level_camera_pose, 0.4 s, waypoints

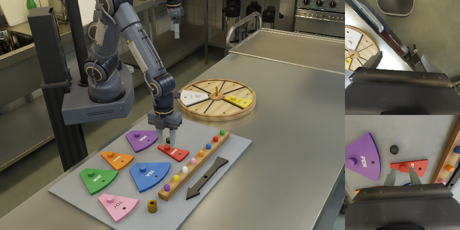R -65 766 1078, 0 100 0, 91 0 -42, 36. L -23 588 1731, 0 100 0, -17 0 99, 110. Base. Camera 1666, -3 52 85, 100 6 0
R484692519500600500591500458036 L494647683500600500483500599110 B500500500

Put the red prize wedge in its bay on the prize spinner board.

R484697519500600500591500458036
